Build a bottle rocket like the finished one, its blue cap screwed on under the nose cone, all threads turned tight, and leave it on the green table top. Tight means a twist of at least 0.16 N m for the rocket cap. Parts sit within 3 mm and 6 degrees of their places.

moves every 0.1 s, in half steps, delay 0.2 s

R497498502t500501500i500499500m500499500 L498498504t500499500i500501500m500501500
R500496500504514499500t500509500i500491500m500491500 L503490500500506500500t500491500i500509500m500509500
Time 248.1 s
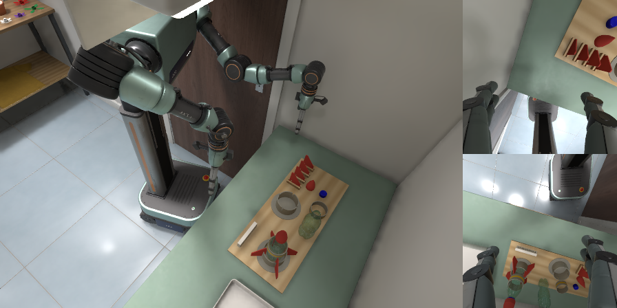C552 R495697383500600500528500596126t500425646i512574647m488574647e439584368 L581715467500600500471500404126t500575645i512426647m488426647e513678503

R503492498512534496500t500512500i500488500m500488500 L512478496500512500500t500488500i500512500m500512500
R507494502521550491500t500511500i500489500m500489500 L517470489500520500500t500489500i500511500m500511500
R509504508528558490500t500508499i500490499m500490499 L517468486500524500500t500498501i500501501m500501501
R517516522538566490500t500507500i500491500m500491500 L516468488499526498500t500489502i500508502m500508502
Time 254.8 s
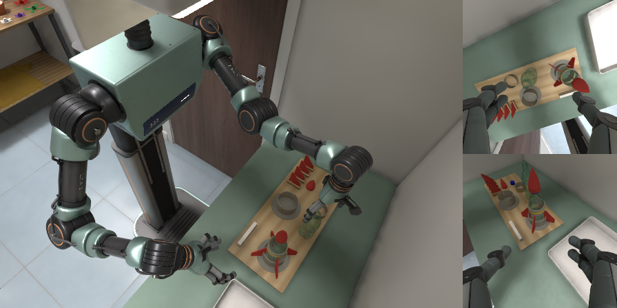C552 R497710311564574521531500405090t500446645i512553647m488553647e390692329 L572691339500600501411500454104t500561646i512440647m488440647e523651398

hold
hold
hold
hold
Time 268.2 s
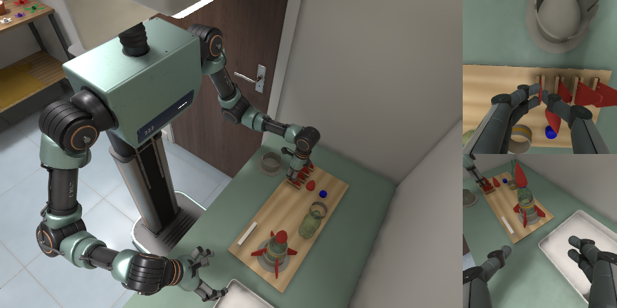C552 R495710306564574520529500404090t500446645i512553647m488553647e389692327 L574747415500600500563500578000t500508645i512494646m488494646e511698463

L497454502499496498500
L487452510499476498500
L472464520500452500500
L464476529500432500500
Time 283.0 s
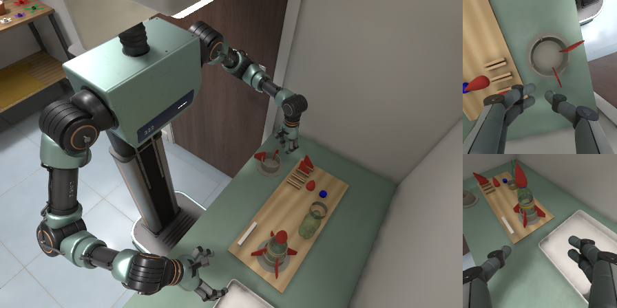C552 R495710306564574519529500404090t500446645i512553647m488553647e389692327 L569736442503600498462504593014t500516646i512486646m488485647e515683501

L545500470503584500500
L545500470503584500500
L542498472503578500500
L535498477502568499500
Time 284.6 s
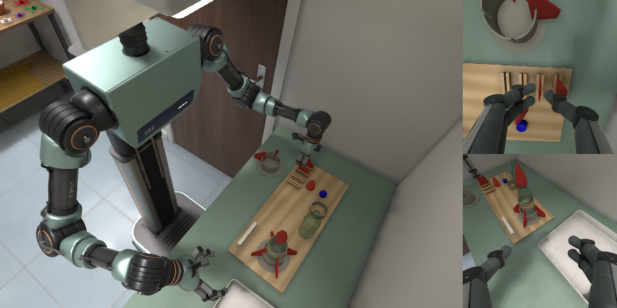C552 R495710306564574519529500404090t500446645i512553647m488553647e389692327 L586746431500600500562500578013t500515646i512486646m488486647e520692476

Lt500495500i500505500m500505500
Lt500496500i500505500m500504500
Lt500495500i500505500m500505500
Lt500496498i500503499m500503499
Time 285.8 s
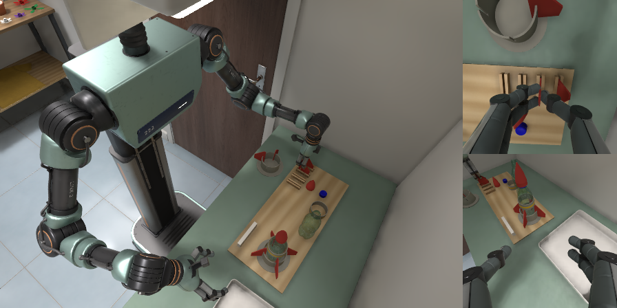C552 R495710306564574520529500404090t500446645i512553647m488553647e389692327 L586743431500600500562500578000t500507645i512493646m488493646e521691477

L443474499501556502500
L429480498501572502500
L423486497501580502500
L426488497501580504500
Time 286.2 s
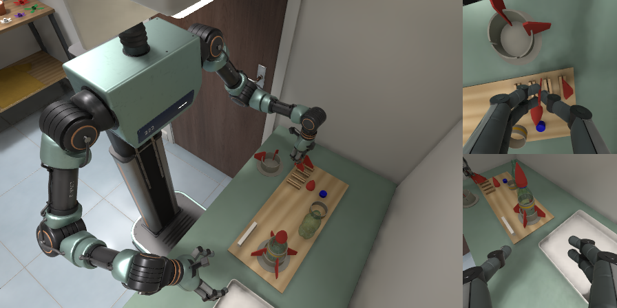C552 R495710306564574520529500404090t500446645i512553647m488553647e389692327 L576737431500600500587500549000t500507645i512493646m488493646e516692482

L428490496501580504500
L425490496501580504500
L425492496499580506500
L425496496499578506500
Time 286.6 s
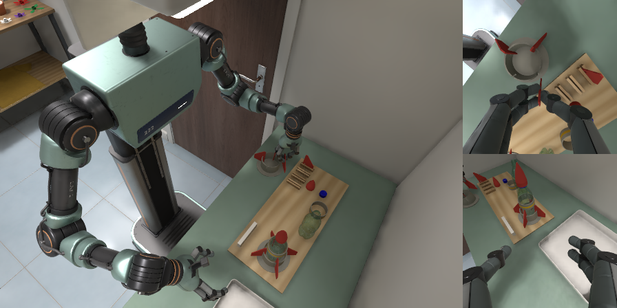C552 R495710306564574520529500404090t500446645i512553647m488553647e389692327 L560735430498600502600502494000t500507645i512493646m488493646e508695484

L438498499500562503500
L454498500500544503500
L473500501500526503500
hold
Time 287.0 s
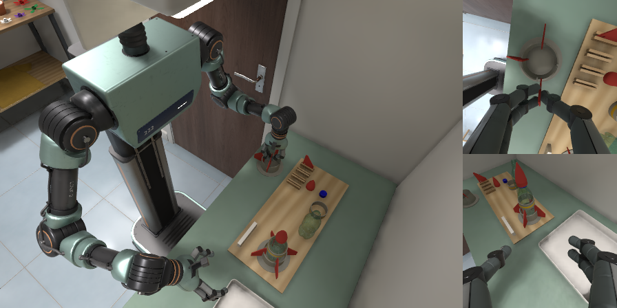C552 R494710306564574520529500404090t500446645i512553647m488553647e389692327 L547734429496600503585505448000t500507645i512493646m488493646e498698484

L498500501
hold
L500500503
L503504508500498500500
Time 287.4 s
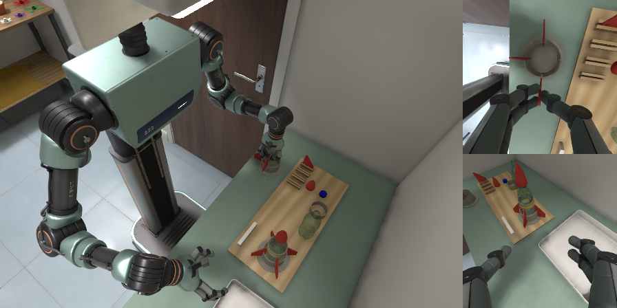C552 R495710306564574520529500404090t500446645i512553647m488553647e389692327 L546735429496600503584505447000t500507645i512493646m488493646e497698483

L506512513498496501500
L505518509
L502522506
L500526500
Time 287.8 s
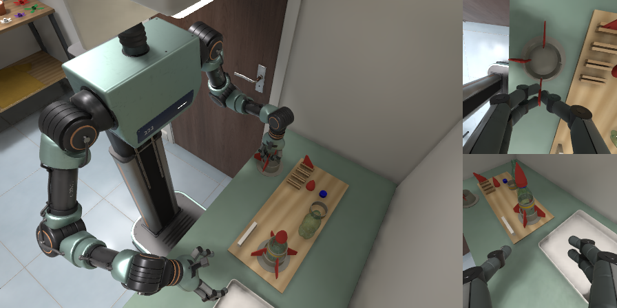C552 R495710306564574519529500404090t500446645i512553647m488553647e389692327 L547737431495600502585505448000t500507645i512493646m488493646e498697486

L498530501
L498534501500500497500
L500536503
L500532503
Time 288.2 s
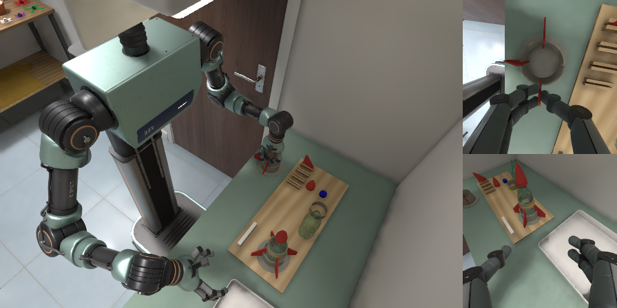C552 R495710306564574520529500404090t500446645i512553647m488553647e389692327 L548744430496600502585505448000t500507645i512493646m488493646e495698485

L500524503
L500512503
hold
hold
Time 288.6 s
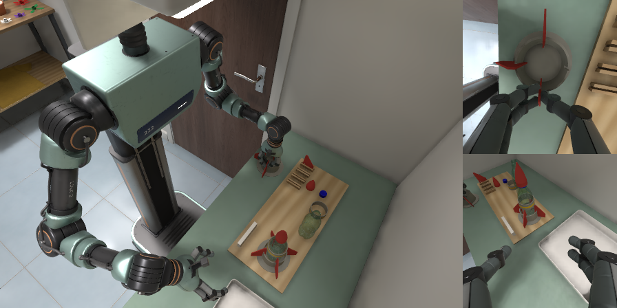C552 R495710306564574519529500404090t500446645i512553647m488553647e389692327 L548749431496600502585505448000t500507644i512493646m488493646e493699484

L498500501t500480489i500516492m500517491
Lt500491496i500507497m500508497
Lt500501500i500499500m500499500
Lt500502500i500498500m500498500
Lt500503500i500497500m500497500
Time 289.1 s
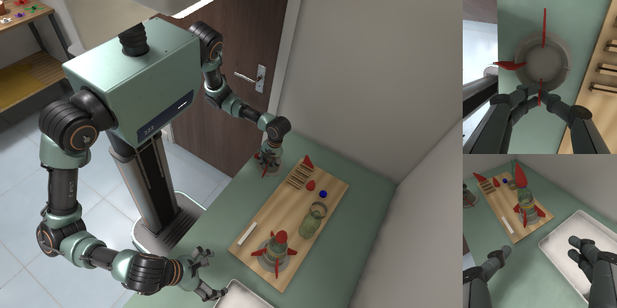C552 R495710306564574520529500404090t500446645i512553647m488553647e389692327 L548749431496600502585504448000t500507645i512492646m488493646e493699484

Lt500504500i500497500m500497500
Lt500506501i500496500m500495500
Lt500507501
Lt500508501i500497500
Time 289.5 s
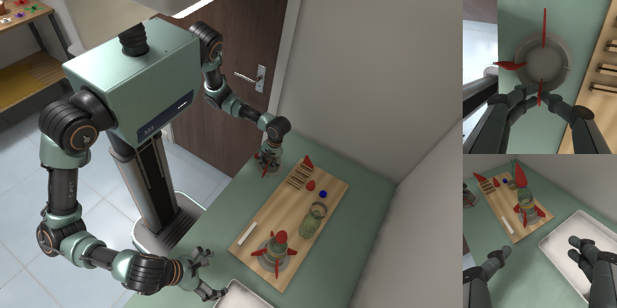C552 R495710306564574520529500404090t500446645i512553647m488553647e389692327 L548749431496600502585504448004t500510644i512489646m488489647e493699484

Lt500508501
Lt500507502
L500482503
L500458503
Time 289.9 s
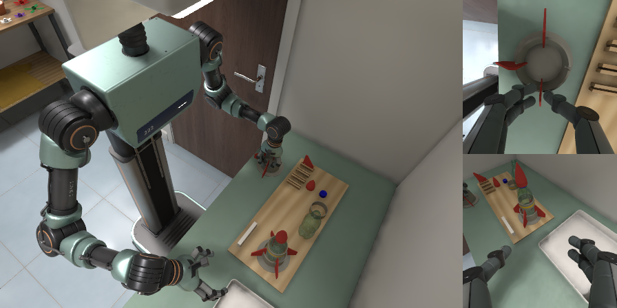C552 R495710306564574520529500404090t500446645i512553647m488553647e389692327 L548749431496600502585504448013t500516644i512486646m488486647e493699484

L507438502500494500500t500499500
L514434504500486500500t500497499
L537452509500464500500t500496499
L566482512500438497500
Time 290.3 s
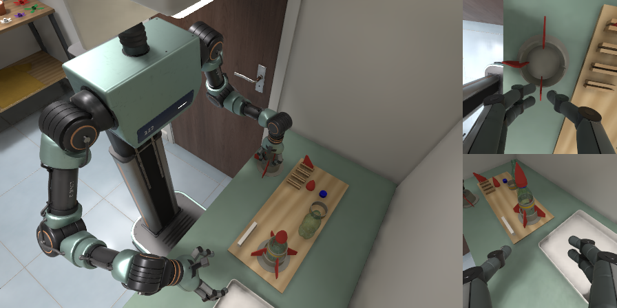C552 R495710306564574520529500404090t500446645i512553647m488553647e389692327 L549740431496600502587504451016t500519646i512486646m488486647e499697487

L586498516502420496500
L591502517500416497500
L588500517500416497500
L586500518499416496500
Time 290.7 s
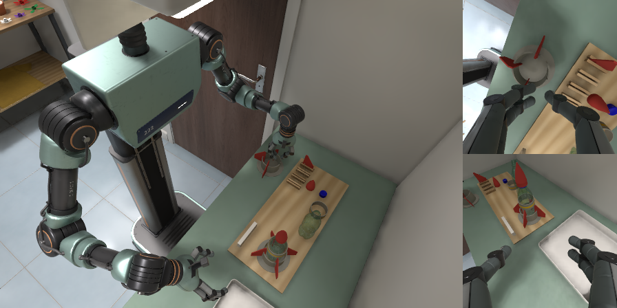C552 R495710306564574519529500404090t500446645i512553647m488553647e389692327 L563736433497600502600503494013t500516645i512486646m488486647e512691489

L586500518501418494500
L589500519499416496500
L574500513499428496500
L557500511500444497500
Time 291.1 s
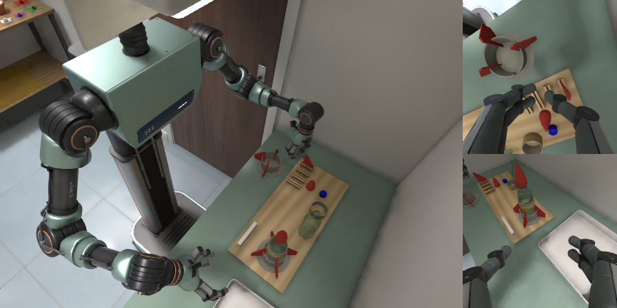C552 R495710306564574519529500404090t500446645i512553647m488553647e389692327 L582737437499600500585501552013t500516645i512486646m488486647e522687486

L533498507500466497500
L511498504
hold
L496498501500500500500
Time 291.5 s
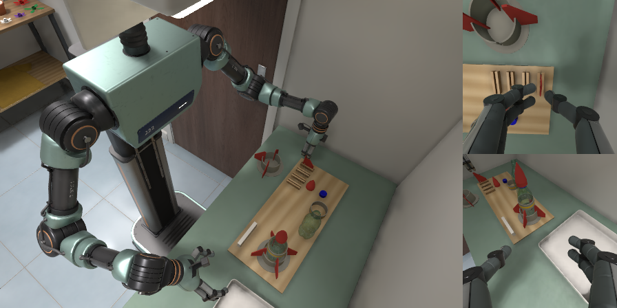C552 R495710306564574519529500404090t500446645i512553647m488553647e389692327 L593737439500600500562500579013t500516645i512486646m488486647e526686483

hold
hold
L498516501
L497540500500502500500
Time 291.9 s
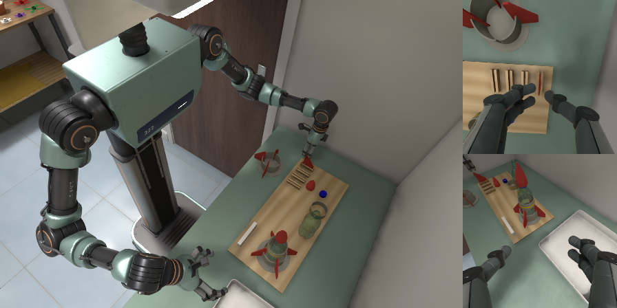C552 R495710306564574519529500404090t500446645i512553647m488553647e389692327 L593737439500600500561500579013t500516645i512486646m488486647e526686483

L497550500
L497542500
L498526501
hold
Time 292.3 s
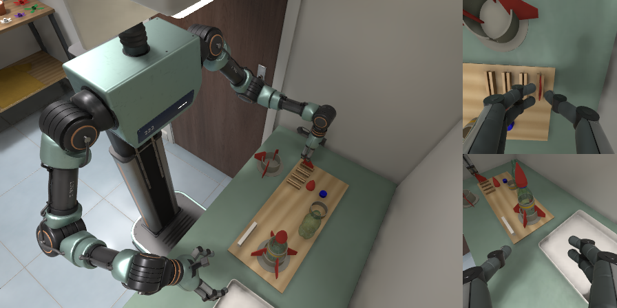C552 R495710306564574519529500404090t500446645i512553647m488553647e389692327 L593745439500600500562500578013t500516645i512486646m488486647e525688480

L498500501
Lt500499500i500501500m500502500
Lt500496500i500504500m500505500
hold
Lt500496500i500504500m500505500
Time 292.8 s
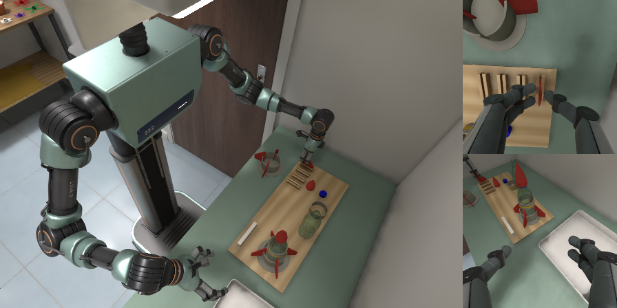C552 R495710306564574519529500404090t500446645i512553647m488553647e389692327 L593748439500600500562500578012t500515645i512486646m488486647e524689480

Lt500496500i500504500m500505500
Lt500496500i500504500m500505500
Lt500496500i500504500m500505500
Lt500501500i500504500m500501499
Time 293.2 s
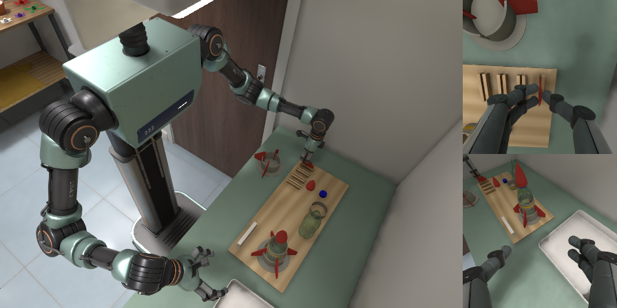C552 R495710306564574519529500404090t500446645i512553647m488553647e389692327 L593747439500600500562500578002t500511645i512491646m488492647e524689480

Lt500494497i500504498m500506497
Lt500485492i500510495m500513494
Lt500476486i500516491m500518490
L498484501t500476486i500516491m500519490
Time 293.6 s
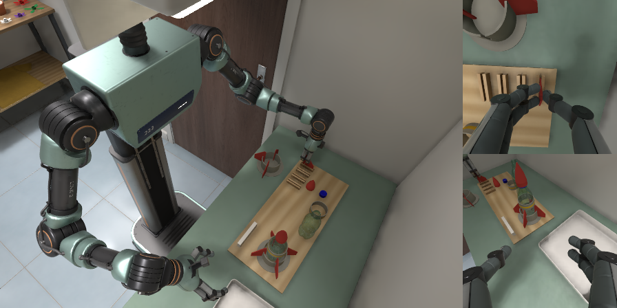C552 R495710306564574519529500404090t500446645i512553647m488553647e389692327 L593747439500600500562500578000t500509645i512493646m488494646e524689480

L497464500t500477487
L486454498i500516492
L469458496498496501500
L445466492497492502500
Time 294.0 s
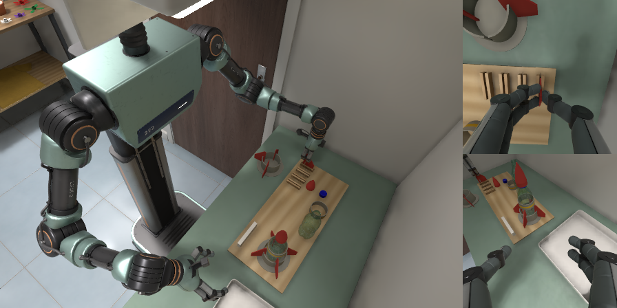C552 R495710306564574519529500404090t500446645i512553647m488553647e389692327 L592743439500600500562500578000t500508644i512494645m488494646e525687482

L420476487497490502500
L408482484497490502500
L409484485495490504500
L423486487495490504500
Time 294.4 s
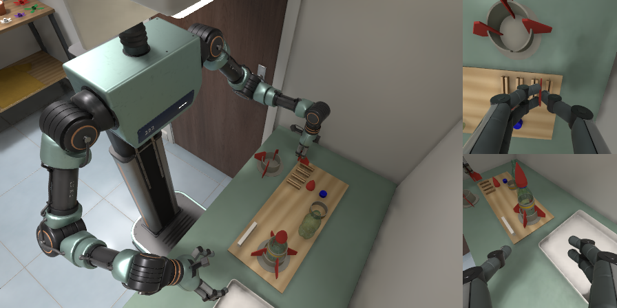C552 R495710306564574520529500404090t500446645i512553647m488553647e389692327 L580737436499600498558502582000t500508644i512494646m488494646e518688489

L438490490497492502500
L464494493
L486498498
L498498501498500501500
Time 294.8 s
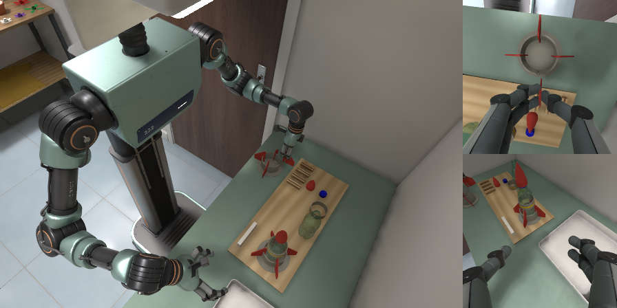C552 R495710306564574519529500404090t500446645i512553647m488553647e389692327 L564735433498600496552505585000t500508644i512494646m488494646e513689494

hold
hold
L491506505
L488514507503500500500
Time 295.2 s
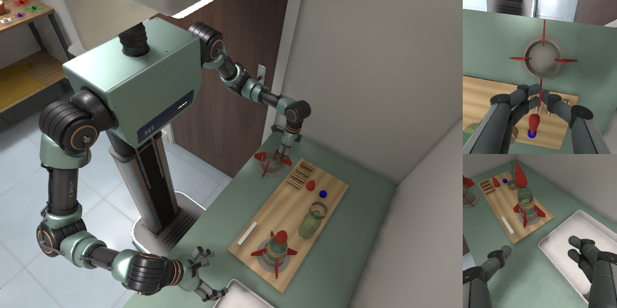C552 R495710306564574520529500404090t500446645i512553647m488553647e389692327 L564735433498600495552505585000t500508644i512494646m488494646e513688494

L489518506
L494520502
L498526501
L498532501
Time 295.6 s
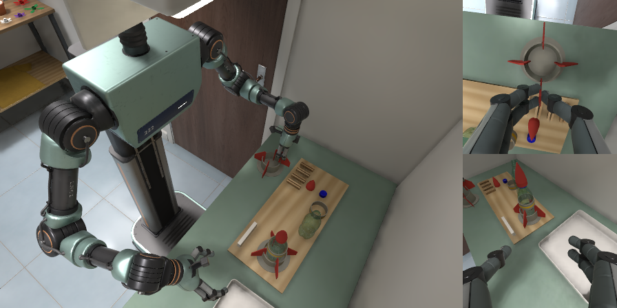C552 R495710306564574519529500404090t500446645i512553647m488553647e389692327 L563738434497600497552504585000t500508644i512494646m488494646e510690494

L497536502
L497536502
L497530502
L496524501
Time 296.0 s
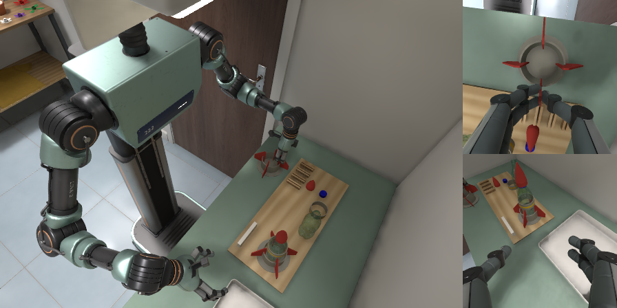C552 R495710306564574519529500404090t500446645i512553647m488553647e389692327 L563745434497600497552504585000t500508644i512494646m488494646e507692492

hold
L498502501
hold
hold
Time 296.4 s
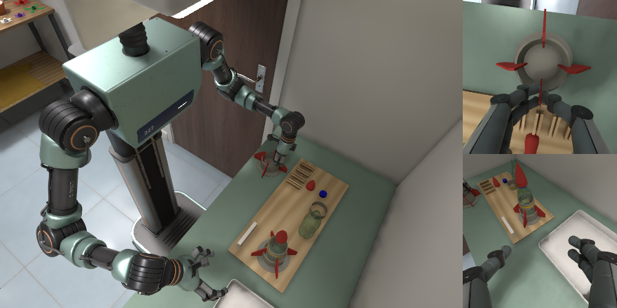C552 R495710306564574519529500404090t500446645i512553647m488553647e389692327 L562749434497600496552504585000t500508644i512494646m488494646e506693491

L498500501
Lt500487494i500510496m500511495
Lt500499500i500501500m500501500
Lt500501500i500499500m500499500
Lt500503500i500497500m500498500
